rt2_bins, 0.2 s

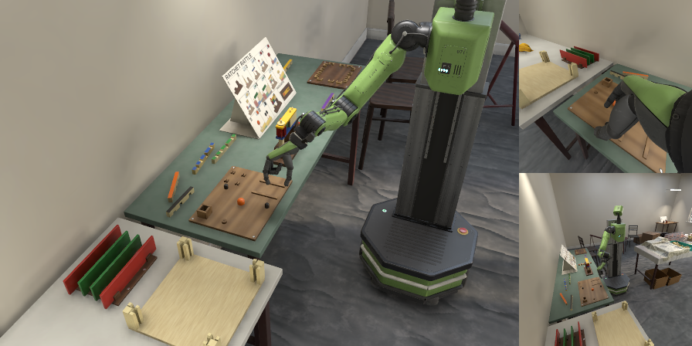R 637 -427 120, 47 12 -88, 31 -95 3, 29, tips 15 16 124, 15 76 126, 6 43 74, -10 41 66. Base. Camera 1782 112 1131, -70 -37 -61, -43 90 -5

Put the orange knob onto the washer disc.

0 129 100 111 133 116 114 200 129 133 127 129 118 126 128 128 127 128 128 127 128 128 128
